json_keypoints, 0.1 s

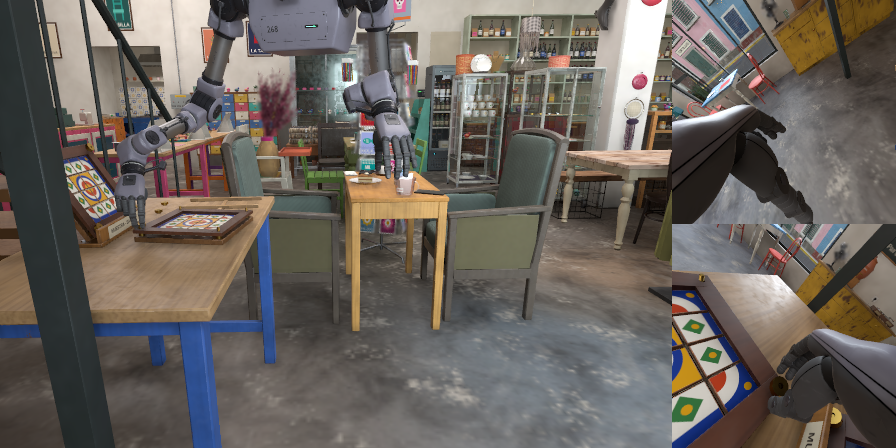R 355 -382 838, 0 -2 -100, 83 56 -1, 33, tips 15 23 125, 23 71 126, 5 71 125, -11 40 66, -27 38 60. L 279 319 1005, 0 0 -100, -86 -50 0, 96, tips 15 12 123, 26 -105 124, 5 -106 125, -16 -106 122, -40 -102 103. Base. Camera 1310 544 1162, -91 -31 -27, -32 95 -1
{"right": {"points": [355.2, -380.0, 958.4, 333.1, -397.1, 838.8, 377.0, -367.5, 838.1], "thumb": [15.4, 23.0, 124.7], "index": [22.6, 71.1, 125.8], "middle": [5.0, 70.9, 125.5], "ring": [-11.3, 40.2, 66.1], "little": [-27.0, 37.6, 59.5]}, "left": {"points": [279.4, 319.8, 1124.9, 229.3, 290.3, 1005.0, 329.6, 348.7, 1004.8], "thumb": [15.0, 12.0, 123.1], "index": [25.9, -105.5, 124.4], "middle": [5.0, -106.2, 125.3], "ring": [-16.1, -106.3, 121.7], "little": [-39.7, -102.0, 103.2]}, "base": [0.0, 0.0, 0.000]}

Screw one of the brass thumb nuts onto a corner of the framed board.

{"right": {"points": [356.4, -381.3, 959.3, 343.9, -404.9, 839.3, 368.9, -357.9, 839.2], "thumb": [15.3, 23.1, 124.7], "index": [22.3, 71.1, 125.8], "middle": [5.0, 70.7, 126.0], "ring": [-11.4, 40.3, 65.6], "little": [-27.3, 37.5, 59.6]}, "left": {"points": [279.7, 320.2, 1125.0, 229.6, 290.8, 1005.1, 329.9, 349.1, 1005.0], "index": [25.9, -105.4, 124.4]}, "base": [0.2, 0.0, 0.000]}
